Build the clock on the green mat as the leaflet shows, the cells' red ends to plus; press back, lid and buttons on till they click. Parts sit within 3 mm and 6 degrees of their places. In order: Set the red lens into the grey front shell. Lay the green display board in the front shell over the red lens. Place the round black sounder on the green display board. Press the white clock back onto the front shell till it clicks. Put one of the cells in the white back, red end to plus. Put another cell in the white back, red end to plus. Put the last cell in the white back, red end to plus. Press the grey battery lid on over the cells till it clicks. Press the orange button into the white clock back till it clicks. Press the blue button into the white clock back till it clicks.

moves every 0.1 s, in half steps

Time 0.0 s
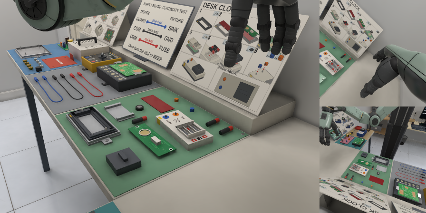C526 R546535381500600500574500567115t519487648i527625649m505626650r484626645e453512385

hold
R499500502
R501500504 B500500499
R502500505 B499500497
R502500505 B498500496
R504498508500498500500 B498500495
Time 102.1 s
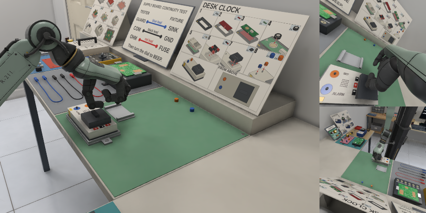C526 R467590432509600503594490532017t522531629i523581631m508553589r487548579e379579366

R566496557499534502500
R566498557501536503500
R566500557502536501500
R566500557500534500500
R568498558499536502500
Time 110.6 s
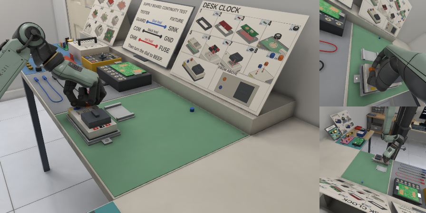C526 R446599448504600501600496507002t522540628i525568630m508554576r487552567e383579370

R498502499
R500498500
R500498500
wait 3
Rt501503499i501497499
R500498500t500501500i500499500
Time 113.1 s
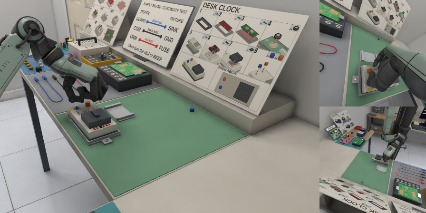C526 R446596448504600501600496507010t522536629i523577630m508552589r487548580e384579371

R507496500t500496500i500504500
R518492502503502499500t500495500
R537490504504508500500
R560490506507512500500
R585490507510514499500
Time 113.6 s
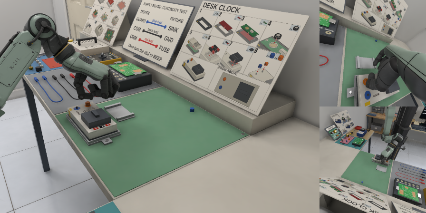C526 R457593449504600505600496500016t522531628i523581630m508552589r487548580e386579376

R598494509512518500500
R602496509513520498500
R605498508514520497500
R605500508514520497500
R607500509515520495500
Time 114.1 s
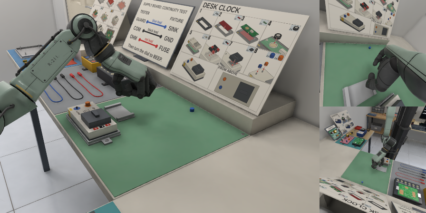C526 R487593453506598516598497481017t522531628i523581630m508552589r487548580e399576387

R607500509513520494500
R604500510513520494500
R604504510513520494500
R604508510511518493500
R597520510511518493500
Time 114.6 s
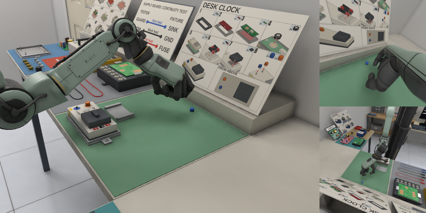C526 R516594456513596526593497464017t522531628i523581630m508552589r487548580e414570396

R588532509511518493500
R569536507509514494500
R545534504506508494500
R522524502503504495500
R506514501502502497500
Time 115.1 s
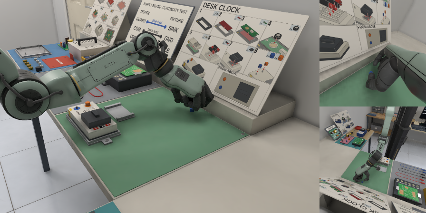C526 R531602457519593530589496455017t522531629i523581630m508552589r487548580e423566399

hold
hold
hold
hold
hold
R500506500t500503500i500497500
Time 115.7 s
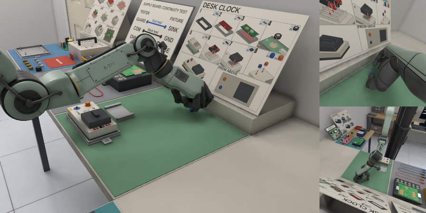C526 R531603458520593530589496455016t522531629i523581630m508552589r487548580e422566399

R500512500t500505500i500495500
R500518500i500495500
R500520500t500503500i500495500
R498518499i501495500
R498514499t500502500i501495500
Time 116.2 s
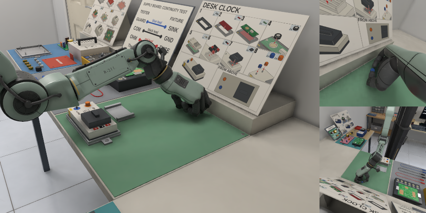C526 R530608457520593530589496455007t522537629i524573631m508552589r487548580e422567399

Rt500502500i501495500
Rt500503500i500495500
R500500500t500503500i500495500
Rt500500499i500499499
Rt501503498i501497497m500500497r500501497
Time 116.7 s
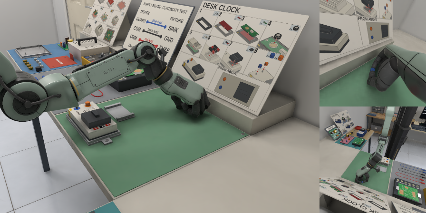C526 R530608457520593530589496455004t522538629i524569631m508552589r487548580e422567399

Rt501506497i501494496m500499496r500500496
Ri501495497
Rt500507498i501493498m500500496r500500497
Rm500500496r500500497
R496496500t500507497m500500496r500500497
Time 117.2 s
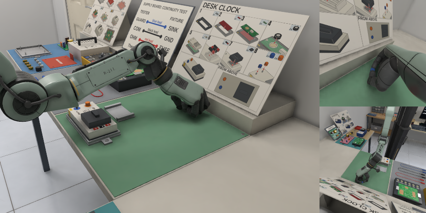C526 R530608458520593530589496455002t522539628i524568631m508552583r487549574e422567399

R487490499m500500496r500501497
R470478496m500500496r500501497
R453466492
R434456490t501507497i501493496m500501497r500501497
R417452489
